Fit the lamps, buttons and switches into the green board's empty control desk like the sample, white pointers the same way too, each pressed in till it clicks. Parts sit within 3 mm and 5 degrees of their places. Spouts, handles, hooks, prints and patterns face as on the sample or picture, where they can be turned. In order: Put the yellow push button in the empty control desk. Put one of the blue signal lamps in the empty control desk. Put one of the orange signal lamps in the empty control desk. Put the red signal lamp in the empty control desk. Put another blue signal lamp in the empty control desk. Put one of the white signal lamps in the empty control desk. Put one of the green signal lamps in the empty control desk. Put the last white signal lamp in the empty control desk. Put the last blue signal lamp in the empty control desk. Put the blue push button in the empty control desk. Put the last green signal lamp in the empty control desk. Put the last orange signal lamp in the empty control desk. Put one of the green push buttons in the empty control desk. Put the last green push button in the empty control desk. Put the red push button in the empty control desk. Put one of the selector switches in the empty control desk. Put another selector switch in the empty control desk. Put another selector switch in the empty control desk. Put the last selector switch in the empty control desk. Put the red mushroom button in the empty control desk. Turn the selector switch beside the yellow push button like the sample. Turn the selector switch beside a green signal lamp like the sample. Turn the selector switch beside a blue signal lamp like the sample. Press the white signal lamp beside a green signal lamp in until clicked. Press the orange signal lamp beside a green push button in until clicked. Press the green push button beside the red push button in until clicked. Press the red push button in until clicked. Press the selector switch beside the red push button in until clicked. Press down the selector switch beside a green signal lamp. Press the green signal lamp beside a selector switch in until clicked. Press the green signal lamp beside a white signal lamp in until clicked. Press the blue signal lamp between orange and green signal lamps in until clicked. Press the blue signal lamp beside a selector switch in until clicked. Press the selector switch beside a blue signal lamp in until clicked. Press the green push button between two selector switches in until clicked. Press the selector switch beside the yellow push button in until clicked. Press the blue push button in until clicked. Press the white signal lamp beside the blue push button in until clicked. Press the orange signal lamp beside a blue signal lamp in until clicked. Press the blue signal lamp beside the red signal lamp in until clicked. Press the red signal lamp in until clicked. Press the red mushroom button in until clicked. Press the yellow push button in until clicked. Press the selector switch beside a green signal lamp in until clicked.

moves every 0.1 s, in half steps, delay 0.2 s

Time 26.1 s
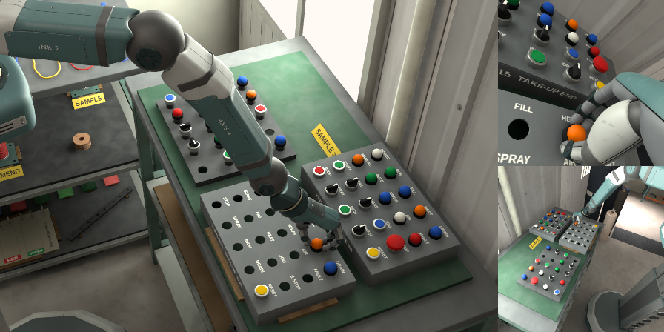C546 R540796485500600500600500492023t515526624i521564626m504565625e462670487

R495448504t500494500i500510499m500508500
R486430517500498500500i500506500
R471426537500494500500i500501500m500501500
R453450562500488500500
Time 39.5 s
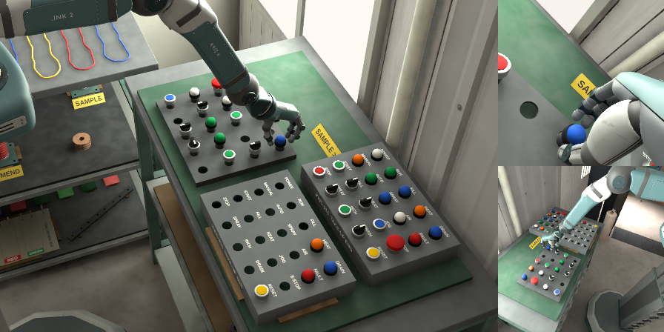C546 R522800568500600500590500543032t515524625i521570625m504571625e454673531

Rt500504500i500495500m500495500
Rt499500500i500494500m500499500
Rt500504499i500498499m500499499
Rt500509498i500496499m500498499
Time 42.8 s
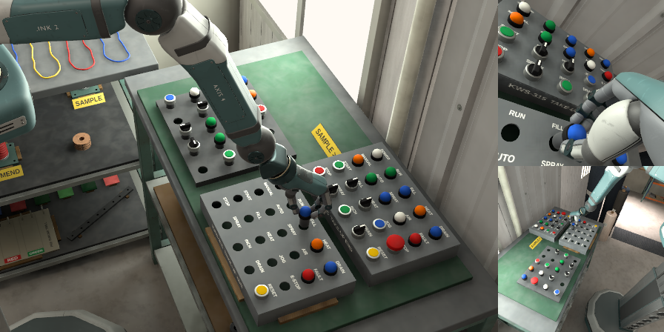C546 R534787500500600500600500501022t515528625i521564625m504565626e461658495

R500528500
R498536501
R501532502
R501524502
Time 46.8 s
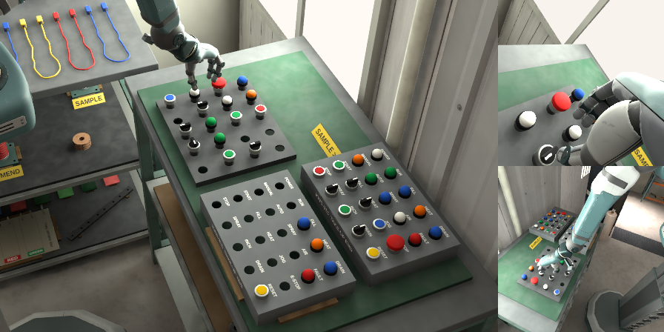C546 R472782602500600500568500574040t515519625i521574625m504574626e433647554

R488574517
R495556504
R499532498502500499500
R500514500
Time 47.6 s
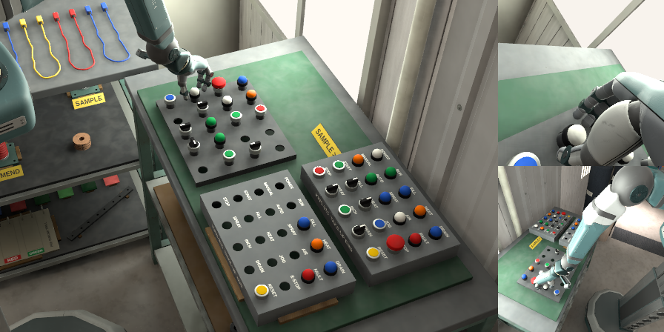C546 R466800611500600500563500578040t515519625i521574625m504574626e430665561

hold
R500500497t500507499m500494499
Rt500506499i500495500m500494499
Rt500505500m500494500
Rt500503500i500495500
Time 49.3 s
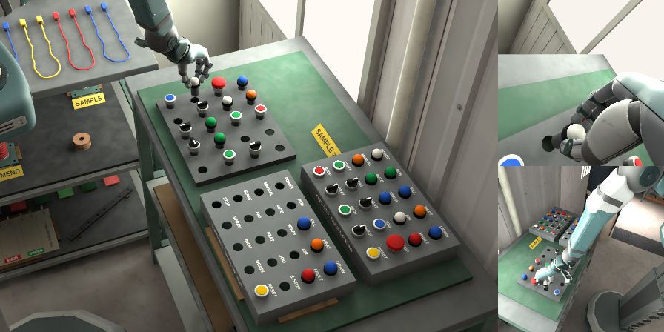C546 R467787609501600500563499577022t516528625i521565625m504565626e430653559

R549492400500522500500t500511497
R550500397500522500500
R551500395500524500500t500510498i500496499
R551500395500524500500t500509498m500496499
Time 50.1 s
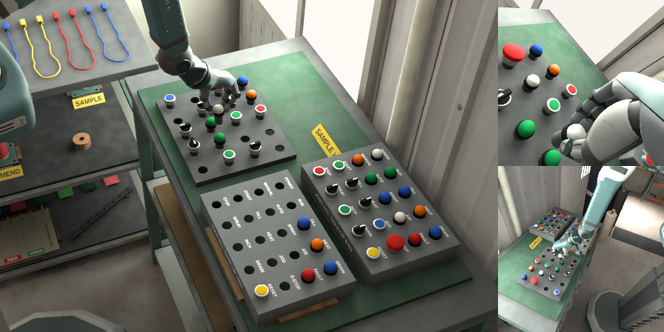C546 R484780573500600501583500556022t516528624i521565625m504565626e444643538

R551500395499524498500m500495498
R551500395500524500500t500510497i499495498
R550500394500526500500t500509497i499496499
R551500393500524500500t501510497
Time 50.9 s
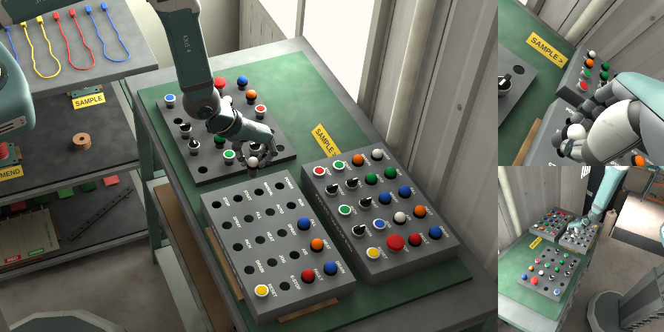C546 R506780527500600501598500521021t516528624i521565625m504565625e455643511

R549500392499522498500t500510497i500495499
R550500394500520500500t499509497i500496499
R548500395500520500500t499508498
R545508398500518500500t499509498i499496499
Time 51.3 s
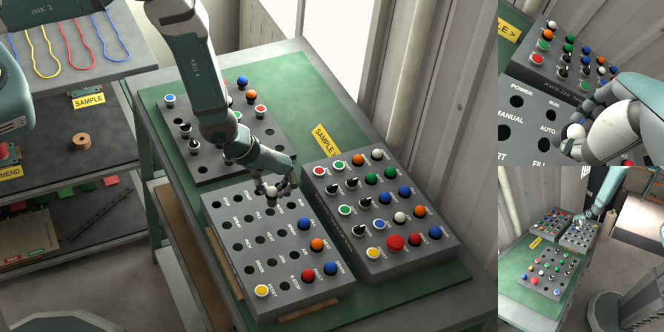C546 R517780505500600500600500504021t516529624i522565625m504565625e458645498

R542516406500516500500t500510498i499495499
R527526436499510498500t500511497m500495498
R513532469499506498500
R502522490
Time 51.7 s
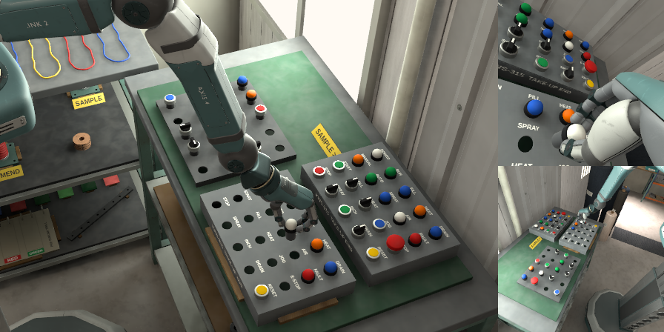C546 R526782484499600500600501490021t515528624i521565625m504565625e459650487

R500508497t500507498i500497499
hold
hold
R497500500
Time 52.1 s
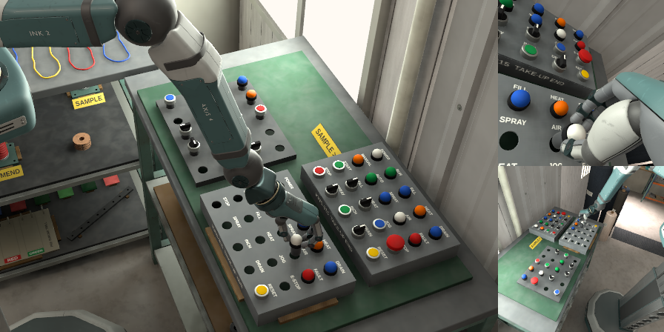C546 R528787480500600500599500488021t515528624i521565625m503565625e460655484

R497500500
R497500500
R499502498
R500510500
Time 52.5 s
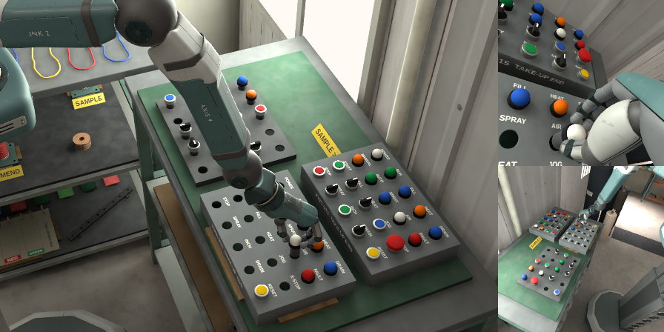C546 R528787480500600500599500488022t515528624i521565625m503564625e460655484

R500518500
R501528502
R501534502
R501532502
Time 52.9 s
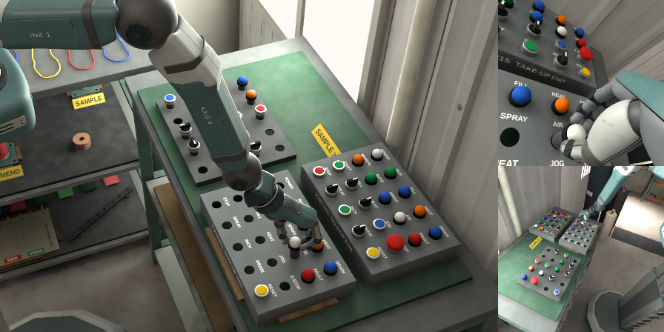C546 R528788480500600500599500488022t515528624i521565625m503564625e460657484

R500524500
R500514500
hold
hold
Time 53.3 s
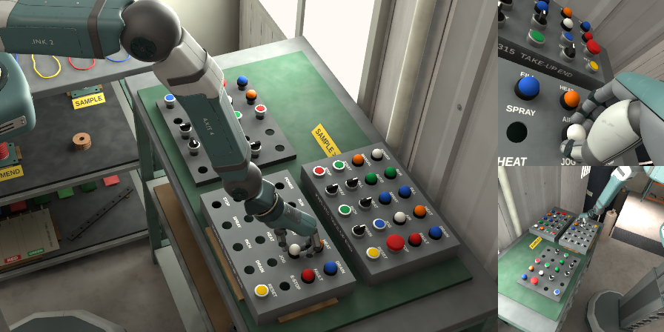C546 R528795480500600500599500488022t515528624i521565625m503564625e461663484

hold
R500498500500500500500t500504499i500499500m500498499
R500496500t500499500i500499500m500499500
R500496500t500498500i500502500m500502500
R500490500t500496500i500504500m500504500
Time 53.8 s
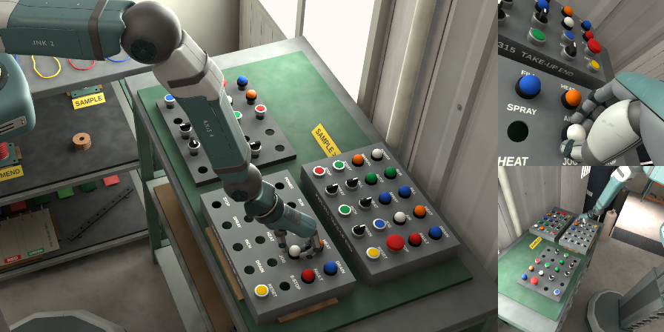C546 R528796480500600500599500488022t515528624i521565625m503565625e461664484

R498470501t500493500i500509500m500510500
R498448504i500507500
R489430522500496500500m501506500
R477426545500492500500
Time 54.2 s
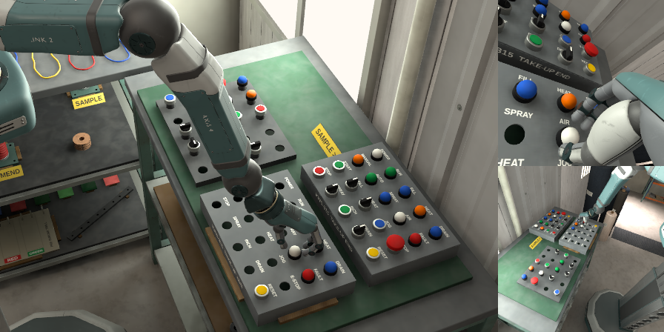C546 R528791480500600500599500488034t515522624i521571625m503571625e461661484

R463452572500486500500m501500500
R454484592500482503500
R452498602500480503500
R450500606500480500500
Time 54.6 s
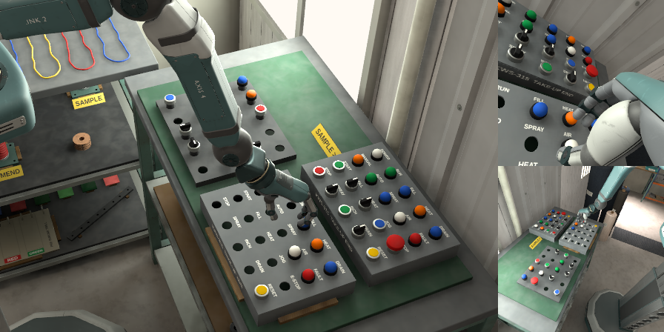C546 R523779488501600500600499493040t515519624i521573625m504575625e458647489

R450500606500478500500
R447502606500478500500
R449500607500478500500
R450500606501476502500
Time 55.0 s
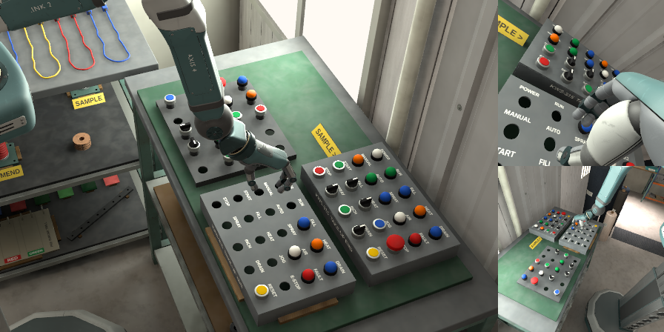C546 R512779512500600500599500511040t515519624i521573625m504574625e457643501

R450500606501476502500
R447500606500476500500
R447500606500476500500
R449500607500474500500
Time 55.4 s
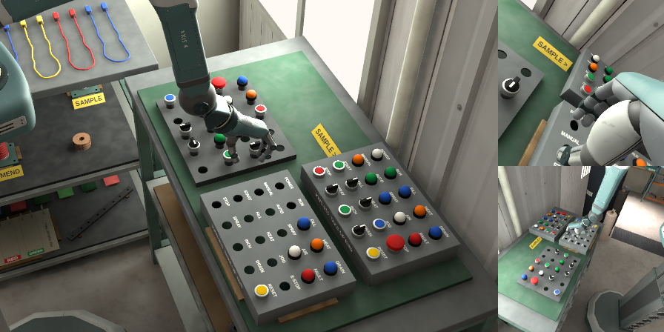C546 R501779534500600500596500528040t515519624i521573625m504574625e454641515

R449500607501474502500
R448506603501476502500
R456532588501480502500
R465560568500484500500
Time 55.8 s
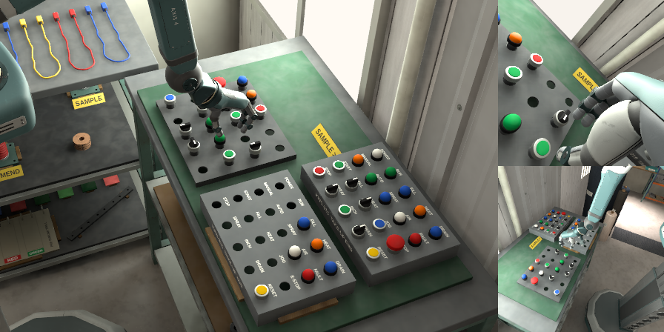C546 R491779556500600500589500546040t515519624i521573625m504574625e449641529

R480578542502490499500
R491582518
R497562505
R498536501
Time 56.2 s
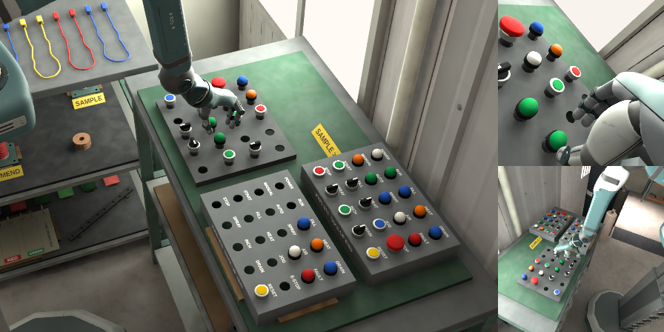C546 R485793568500600500584500554040t515519624i521573625m504574625e447651539

R498516501500500500500
hold
hold
hold
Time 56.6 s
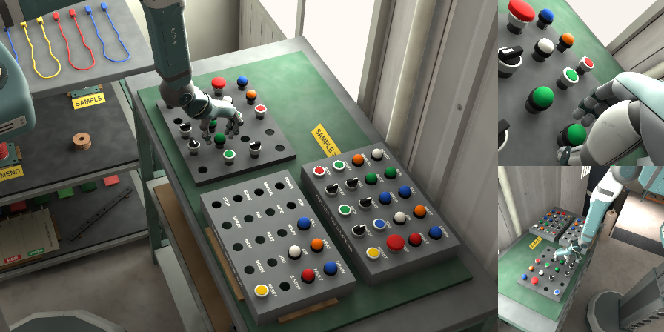C546 R484800568500600500584500554040t515519624i521573625m504574625e448661540

Rt500505500i500496500m500495500
hold
Rt500505500i500496500m500495500
Rt500504500i500496500m500495500
Rt500504500i500496500m500495500
Rt500504500i500496500m500495500
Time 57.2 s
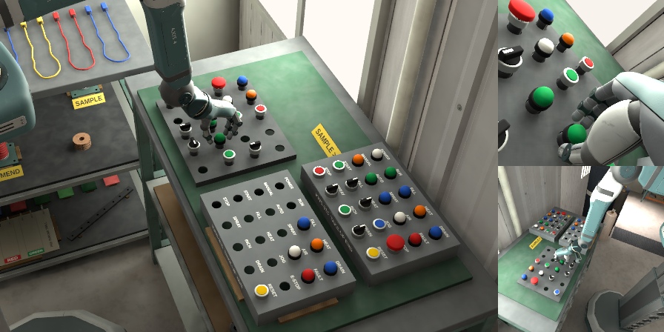C546 R484800568500600500584500554031t516524624i521570625m504570625e448661540

Rt500504500i500496500m500495500
Rt499499500i500496500m499500500
Ri500496500m500500499
Rt500504499i499500500m500498499
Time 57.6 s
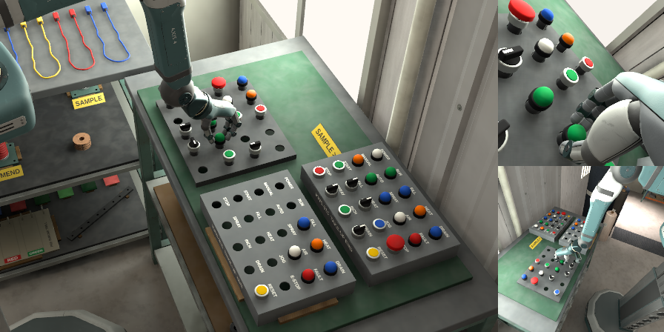C546 R484800568500600500584500554024t516527625i521565625m504565626e448661540

Rt501510498i500499499m500496499
Rt501509498
R500492500t501508498i500497499
R500480500i500496499m500496498
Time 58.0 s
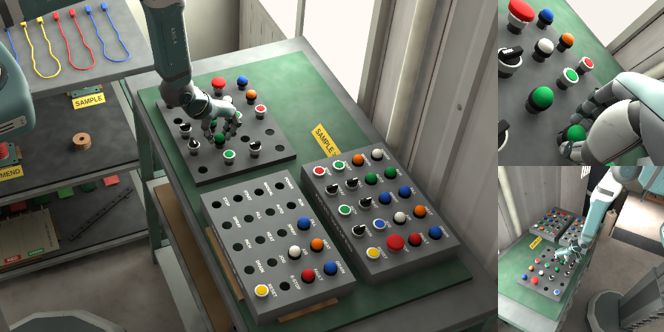C546 R484800568500600500584500554023t515527624i521564625m504565625e448661540

R505458496m501495498
R508434491500502500500t499507498
R520428473500508500500
R539440450500514500500t499508498
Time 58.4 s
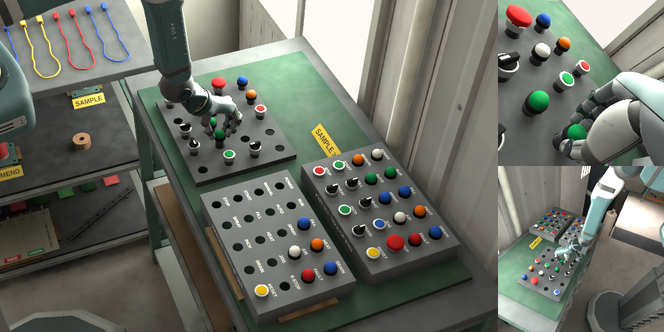C546 R485795568500600500584500554022t516528624i521564625m504565625e448656540

R556462430500520500500t500509498
R564484421500522500500
R566496417498522501500
R568500416498522501500i499496499
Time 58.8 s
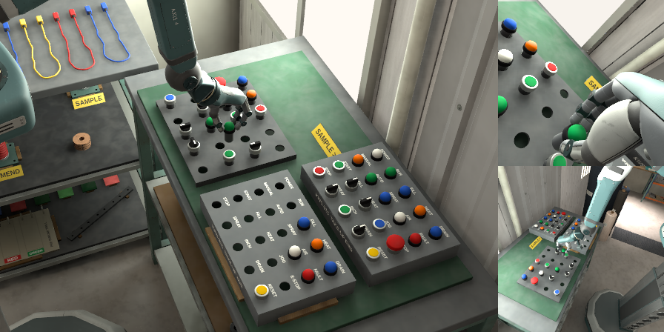C546 R492783559500600500589499546022t516528624i521564625m504565625e449645532

R568500416500522500500
R566500414499520498500t500510498m500495498
R566500414499520498500i500495499
R566500414500520500500
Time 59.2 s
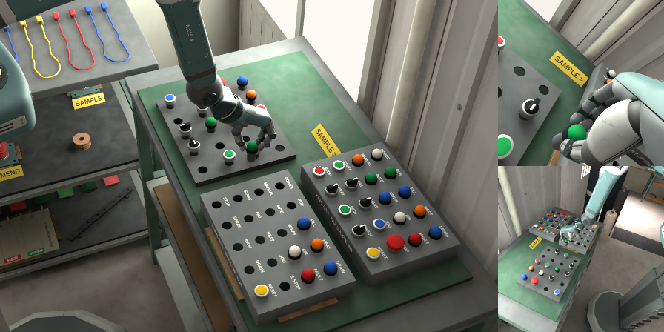C546 R506782542500600500595500531022t516528624i521564625m504565625e454646520

R565502415500518500500
R562508418499516498500t500509498i500496499
R549514434499512498500t500508498i500497499m500495499
R531520459500508500500t500509498i500496499
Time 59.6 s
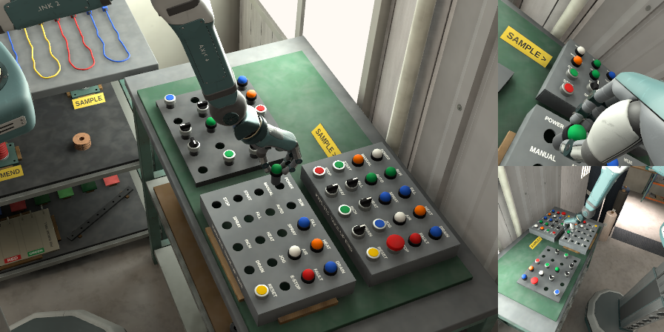C546 R520782524500600500598500517021t516528624i521564625m504565625e458649509

R513518481t500508498i499497499
R505510493t500507498
hold
Ri500497499
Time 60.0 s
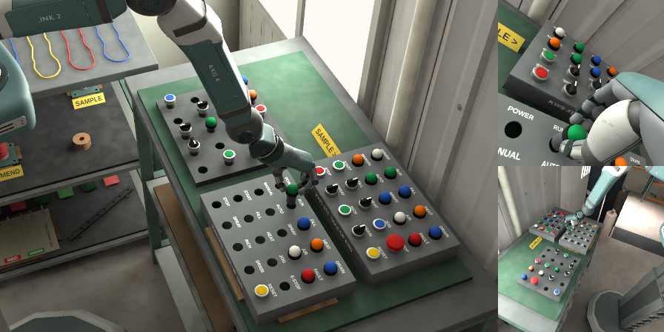C546 R527786515499600500599501511022t516528624i521564625m504565626e460655504

hold
R500500500
R502504499
R502508499
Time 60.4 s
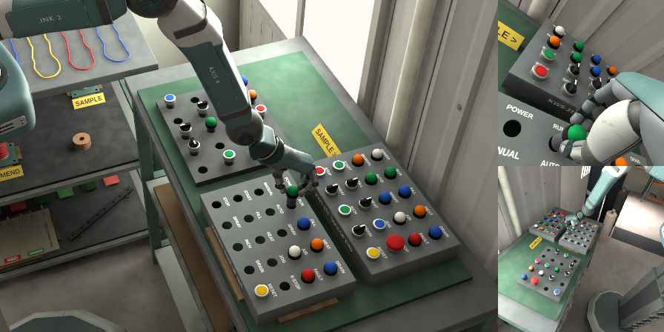C546 R527787514500600500599500511022t516527624i521564625m504564626e460655503

R502514499
R500524500
R498534501
R498534501
